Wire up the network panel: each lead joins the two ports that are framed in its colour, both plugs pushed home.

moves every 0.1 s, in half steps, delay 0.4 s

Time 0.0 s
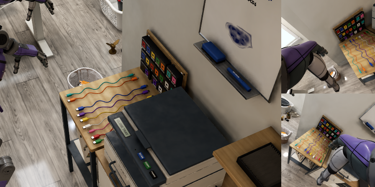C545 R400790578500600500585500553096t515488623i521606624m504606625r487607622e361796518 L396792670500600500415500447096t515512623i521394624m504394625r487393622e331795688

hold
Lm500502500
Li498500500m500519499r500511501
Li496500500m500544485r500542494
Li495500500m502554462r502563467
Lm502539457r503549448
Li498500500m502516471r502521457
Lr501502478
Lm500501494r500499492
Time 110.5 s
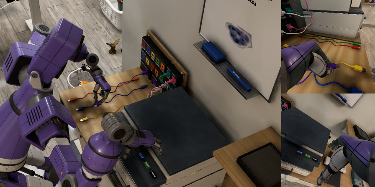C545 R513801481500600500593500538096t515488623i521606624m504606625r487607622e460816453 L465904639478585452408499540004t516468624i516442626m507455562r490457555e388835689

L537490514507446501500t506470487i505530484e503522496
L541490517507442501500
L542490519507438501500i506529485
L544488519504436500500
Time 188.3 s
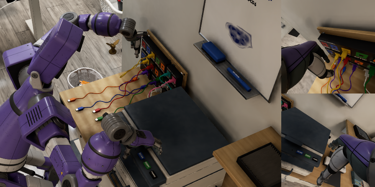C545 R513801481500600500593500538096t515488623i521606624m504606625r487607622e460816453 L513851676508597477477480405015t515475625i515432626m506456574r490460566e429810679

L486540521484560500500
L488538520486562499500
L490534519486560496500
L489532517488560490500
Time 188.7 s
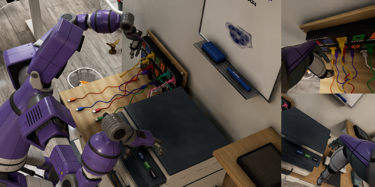C545 R513801481500600500593500538096t515488623i521606624m504606625r487607622e460816453 L508859681483592466440463429015t515475625i515432626m506456574r490460566e426815681

L486534516491560482500
L484534517491560480500
L485534519490558478500e492522502
L484536517494558472500
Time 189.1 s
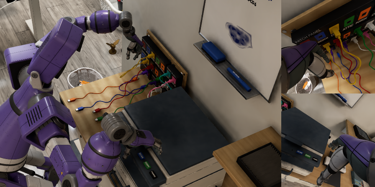C545 R513801481500600500593500538096t515488623i521606624m504606625r487607622e460816453 L505866685470589467416459466015t515475625i515432626m506456574r490460566e425820682

L483536518500554466500
L481538519503550462500
L479540520504550461500
L476544519510546459500
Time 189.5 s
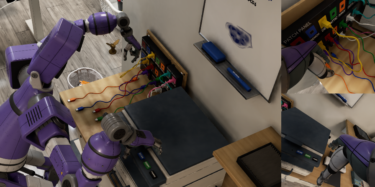C545 R513801481500600500593500538096t515488623i521606624m504606625r487607622e460816453 L502873689471592473404472507015t515475625i515432626m506456574r490460566e423826683

L479546516515542456500
L480546513518538452500
L481544508519536451500
L483544502526532452500e438526508
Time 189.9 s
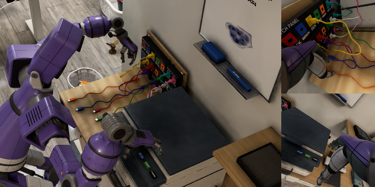C545 R513801481500600500593500538096t515488623i521606624m504606625r487607622e460816453 L499882693489598483409497541015t515475625i515432626m506456574r490460566e415833685

L486542496534528453500
L489540488536524453500
L492542481539522454500
L497544472544518459500
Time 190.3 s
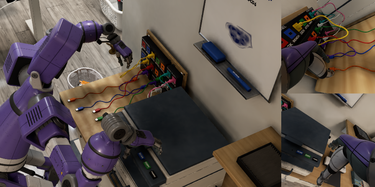C545 R513801481500600500593500538096t515488623i521606624m504606625r487607622e460816453 L496890695516599494423516562015t515475625i515432626m506456574r490460566e406839686

L504546464547514461500
L516544466549512465500
L529540478547510468500
L539528497533506478500
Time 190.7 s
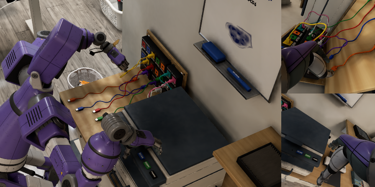C545 R513801481500600500593500538096t515488623i521606624m504606625r487607622e459816452 L495899694551585515444519581015t515475625i515432626m506456574r490460566e391846686

L541518510517502489500e531528486
L528508510506500494500e526512493
L511502503e510502497
L501500502500500500500
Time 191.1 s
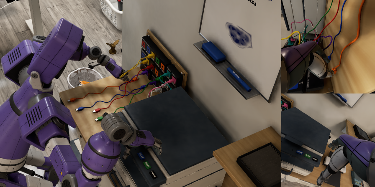C545 R513801481500600500593500538096t515488623i521606624m504606625r487607622e459816452 L499906689569565533453505588015t515475625i515432626m506456574r490460566e388851684

hold
hold
L510504506
L519508510
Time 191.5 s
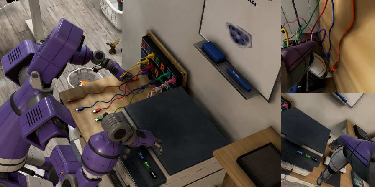C545 R513801481500600500593500538096t515488623i521606624m504606625r487607622e460816453 L505908690573558537454500589015t515475625i515432626m506456574r490460566e392855682

L519512510
L512516505
L506518503
L504518503
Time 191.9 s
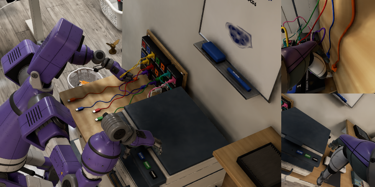C545 R513801481500600500593500538096t515488623i521606624m504606625r487607622e460816453 L507909691573558537455500589015t515475625i515432626m506456574r490460566e395856681

hold
L500504500
hold
Lt500493500i500507500
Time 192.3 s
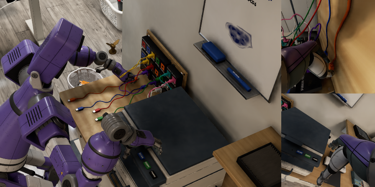C545 R513801481500600500593500538096t515488623i521606624m504606625r487607622e460816453 L509912693573558537455500589015t515475625i515432626m506456574r490460566e398859679

hold
Lt500494500i500507500
Lt500494500i501507500
Lt500494500i501507500
Lt501489496i502512495m500500499r500500499
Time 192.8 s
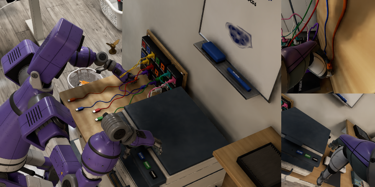C545 R513801481500600500593500538096t515488623i521606624m504606625r487607622e460816453 L509913693573558537454500589008t515470625i515437626m506456574r490460566e398859679

Lt503477490i504523489m500500497r500500497
Lt504468485i506531484
Lt504470486m500500497r500500497
Li503531484m500500497r500500497
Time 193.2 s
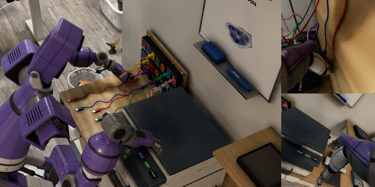C545 R513801481500600500593500538096t515488623i521606624m504606625r487607622e460816453 L509913692573558537454500589004t515467626i516440627m506456574r490460566e398859679

Lt507471487m500500497
Lm500500497r500500497
hold
L493492495m500500497r500499497
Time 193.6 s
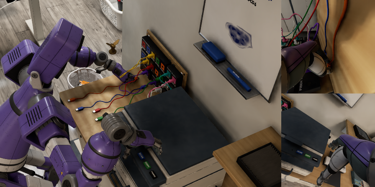C545 R513801481500600500593500538096t515488623i521606624m504606625r487607622e460816453 L509913693573558537454500589001t513465624i516441626m506456570r490460562e397859679

L475474486
L461458487m500500497r500499498
L453452493
L458446506
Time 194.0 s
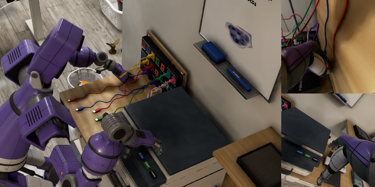C545 R513801481500600500593500538096t515488623i521606624m504606625r487607622e460816453 L509913692573558537454500589002t514466624i516441626m506456567r490460559e398859679

L466434521t507470487m500499499r500498499
L478416518e471440522
L493402499
L507396478
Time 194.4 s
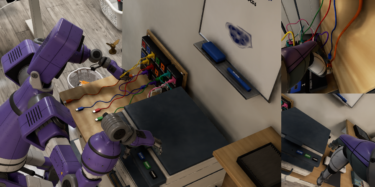C545 R513801481500600500593500538096t515488623i521606624m504606625r487607622e460816453 L500903691572558537454500589002t514466624i516441626m507456564r490458556e386851684

L516396462
L523398454
L526398450
L529400444
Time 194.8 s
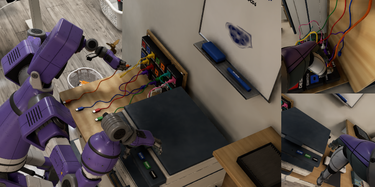C545 R513801481500600500593500538096t515488623i521606624m504606625r487607622e459816452 L497884691572558537454500589002t516466624i516441626m507455563r490456555e382839688

L534406441
L546418437e557492501
L559440432
L573466429499498498500
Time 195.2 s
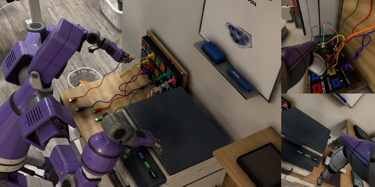C545 R513801481500600500593500538096t515488623i521606624m504606625r487607622e459816452 L501865683572558537454500589002t516466624i516441626m507455563r490456555e383834689

L584496428
L576524439
L564550450
L540570469
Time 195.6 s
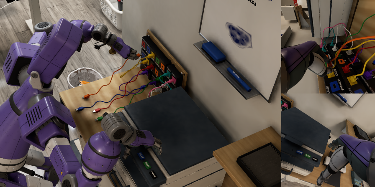C545 R513801481500600500593500538096t515488623i521606624m504606625r487607622e460816453 L514850667572558537454500589002t516466624i516441626m507455563r490456555e400833688

L518582486
L496578502
L482560517
L486538525
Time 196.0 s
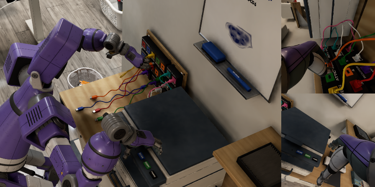C545 R513801481500600500593500538096t515488623i521606624m504606625r487607622e460816453 L528859657572558538453500589002t516466624i516441626m507455563r490456555e414840683

L505530527t503469486
L516524521e508498498
hold
L502502504
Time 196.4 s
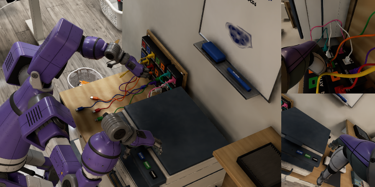C545 R513801481500600500593500538096t515488623i521606624m504606625r487607622e460816453 L526871659573557538454501589002t516466624i516441626m507455563r490456555e411845683

hold
L500500500
hold
L503502501
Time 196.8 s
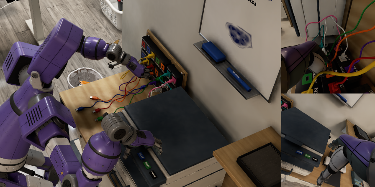C545 R513801481500600500593500538096t515488623i521606624m504606625r487607622e460816453 L528874662573558538454501589002t515466624i516441626m507455563r490456555e412845683

L509504504
L513504507
L514502509
L510500506
L510500506
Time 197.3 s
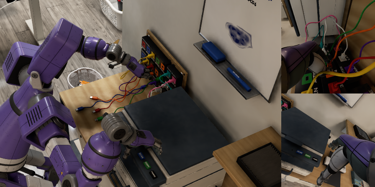C545 R513801481500600500593500538096t515488623i521606624m504606625r487607622e460816453 L528875662572558538454501589002t515466624i516441626m507455563r490456555e412845683

L508500502
hold
hold
L505500504500504500500
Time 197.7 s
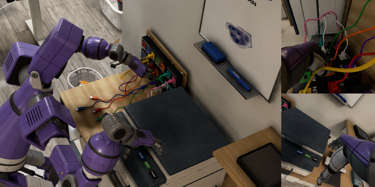C545 R513801481500600500593500538096t515488623i521606624m504606625r487607622e460816453 L531875664573558538454501589002t515466624i516441626m507455563r490456555e414845682

L508500507500508500500
L509500509500512500500
L511500508500512500500
L511500508500510500500
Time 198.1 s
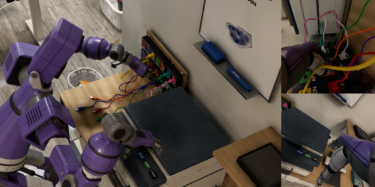C545 R513801481500600500593500538096t515488623i521606624m504606625r487607622e460816453 L531875664573558537454501589002t515466624i516441626m507455563r490456555e415845682

L514500509500510500500
L515500510502510499500
L515500510501508497500
L516502509
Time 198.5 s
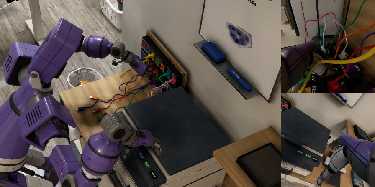C545 R513801481500600500593500538096t515488623i521606624m504606625r487607622e460816453 L532875665575558531461500592002t516466624i516441626m507455563r490456555e416844681

L515502508500502500500
L515502508
hold
hold
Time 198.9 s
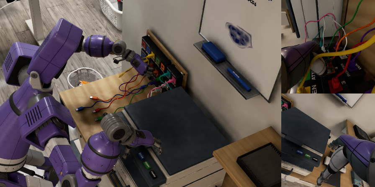C545 R513801480500600500593500538096t515488623i521606624m504606625r487607622e460816453 L533875665577558527466501594002t517465624i516441626m507455563r490456555e417845680

hold
hold
L507504501500484500500
L499504494500470500500t501471487
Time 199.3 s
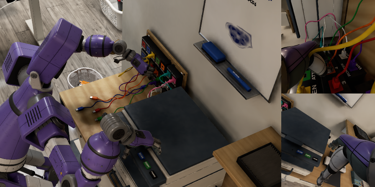C545 R513801480500600500593500538096t515488623i521606624m504606625r487607622e460816453 L534875665577558527467500594002t518465624i516441626m507455563r490456555e418845680

L499502494499476498500t500477491i504525489m500500502r500501502e491484509
L500502496499490498500t500493497i501508496m500502504r500503506
Lt499505500i499495499m500501505r500501507
Lt499507500i499492500m500501508r500502508
Lt499507500i499492500
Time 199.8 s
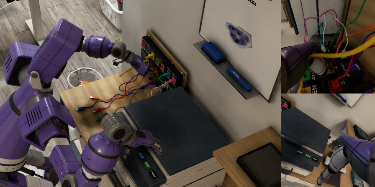C545 R513801481500600500593500538096t515488623i521606624m504606625r487607622e460816453 L533875665572558537454500589002t516466624i516441626m507455563r490457556e417843682

Lt500504500i499496500m500500505
Lt500501500
Li500501500
hold
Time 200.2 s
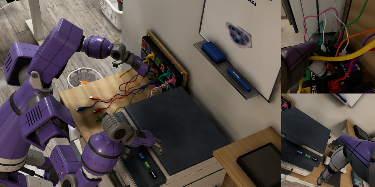C545 R513801481500600500593500538096t515488623i521606624m504606625r487607622e460816453 L533875665572558538454500589012t515472624i515434625m507457572r490460565e417842682

Lt500499500
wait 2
L488482490499498503500t500501500i500499500
L482464478496500509500
L495450469491500516500
L512452464487500523500
L512466459485502531500
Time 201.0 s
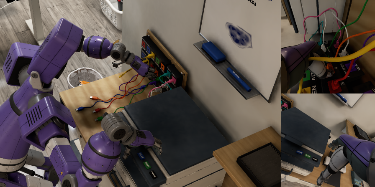C545 R513801481500600500593500538096t515488623i521606624m504606625r487607622e460816453 L533875665572558538453500589012t515473624i515434625m507457574r490460566e416842682

L494484460481502537500
L463504456478502544500
L438520452475502547500
L424532450474502550500e501492502
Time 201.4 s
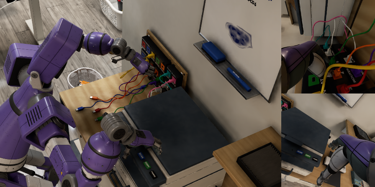C545 R513801481500600500593500538096t515488623i521606624m504606625r487607622e460816453 L532866658564569533453501588014t515474624i515433625m507457574r490460566e423837681

L421536454474502553500
L424538459475502554500
L424540459473502555500
L424540459473502555500
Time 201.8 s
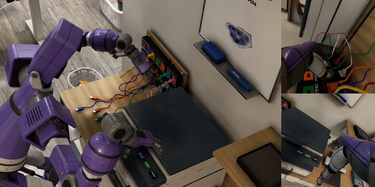C545 R513801481500600500593500538096t515488623i521606624m504606625r487607622e460816453 L523868647539590519455501589014t515474624i515433625m507457574r490460566e425834680

L418544457473502555500
L417550456475502552500e494524497
L415556455475500552500
L426564460477500551500
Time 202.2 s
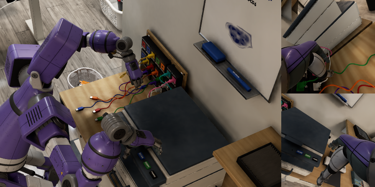C545 R513801481500600500593500538096t515488623i521606624m504606625r487607622e460816453 L505876638502600501456500590014t515474624i515433625m507457574r490460566e426836679

L445570468478502548500
L463572477481502537500
L473572483487502527500
L480562488492500515500
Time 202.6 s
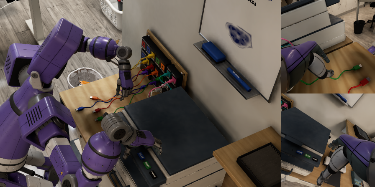C545 R513801481500600500593500538096t515488623i521606624m504606625r487607622e460816453 L486887628465592483456500590014t515474624i515433625m507457574r490460566e425843677

L485550492496500509500
L491530496e500508496
hold
hold
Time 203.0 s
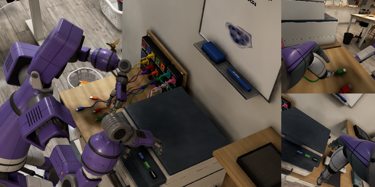C545 R513801481500600500593500538096t515488623i521606624m504606625r487607622e460816453 L478901623444578473457500591014t515474624i515433625m507457574r490460566e427852672

L500500500
L497502499
L483508493
L467516486
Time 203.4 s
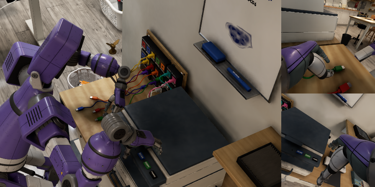C545 R513801481500600500593500538096t515488623i521606624m504606625r487607622e460816453 L476906622442576472457500590014t515474624i515433625m507457574r490460566e427853672

L465520485
L476520488
L485522492
L491522496
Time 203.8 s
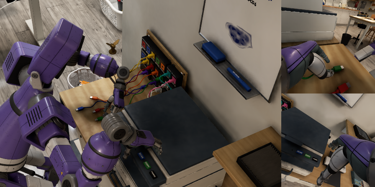C545 R513801481500600500593500538096t515488623i521606624m504606625r487607622e460816453 L474907621442577472457500590014t515474624i515433625m507457574r490460566e426854672

L497514499
L500506500
hold
Lt499499500i500501500
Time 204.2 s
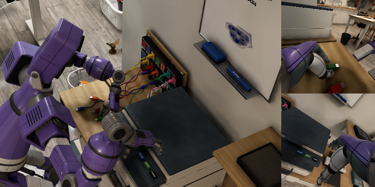C545 R513801481500600500593500538096t515488623i521606624m504606625r487607622e460816453 L469912619442576472457500590014t515474624i515433625m507457574r490460566e421856673

Lt499496500i500503500
hold
Li500503500
Lt499496500i500504500
hold
Lt499496500i500504500
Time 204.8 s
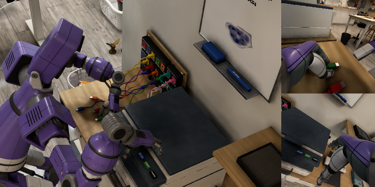C545 R513801481500600500593500538096t515488623i521606624m504606625r487607622e460816453 L469912619442576472457500590011t516472624i516434625m507457574r490460566e422857673

Lt498496500i500504500
Lt498496500i500505500
Lt498500500i500503500
L498504501t500489496i502511496m500500499r500500499
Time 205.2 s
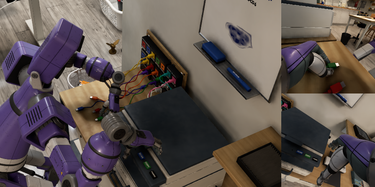C545 R513801481500600500593500538096t515488623i521606624m504606625r487607622e460816453 L469912619442576472457500590006t517469624i516438625m507457574r490460566e422857673

Lt501477491i504521491m500500497r500500497
Lt502469486i505528486
Lm500500497r500500497
Li504528486m500500497r500500497
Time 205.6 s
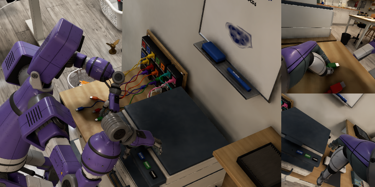C545 R513801481500600500593500538096t515488623i521606624m504606625r487607622e460816453 L469912619442576472457500590004t517467625i516440626m507457574r490460566e422857673

Lt502471487m500500497r500500497
Lm500500497r500500497
L502498499
L506474499507496505500m500500497r500499497
